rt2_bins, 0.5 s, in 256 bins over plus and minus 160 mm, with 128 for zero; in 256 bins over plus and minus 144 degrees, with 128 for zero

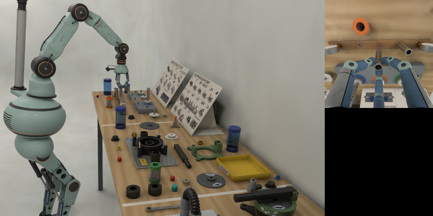R 456 -106 132, -1 0 -100, 87 50 0, 15, tips 0 -16 146, 13 7 146, -13 8 146. Base. Camera -811 -1753 641, 68 67 -30, 71 -70 5

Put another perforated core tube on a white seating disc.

0 196 90 165 128 128 129 255 128 128 128 128 128 128 127 127 128 128 128 128
